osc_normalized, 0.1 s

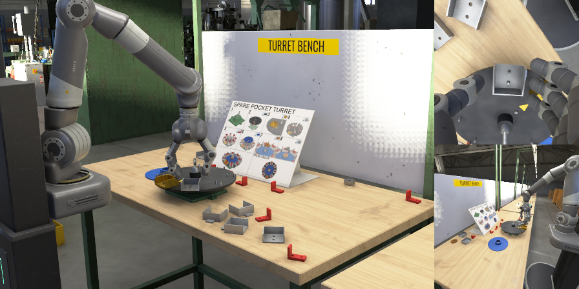R 416 -143 988, 0 0 -100, -71 70 0, 66, tips 0 -45 176, 30 41 177, 0 45 178, -30 44 178. Base. Camera -564 -1423 1450, 63 74 -23, 76 -65 -3

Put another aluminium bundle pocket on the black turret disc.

[-0.003, -0.143, -0.006, -0.002, -0.003, -0.075, 0.12, 0.000, 0.000, 0.000, 0.000, 0.000, 0.000, 0.000, 0.000, 0.000, 0.000, 0.000, 0.000, 0.000, 0.000, 0.000]
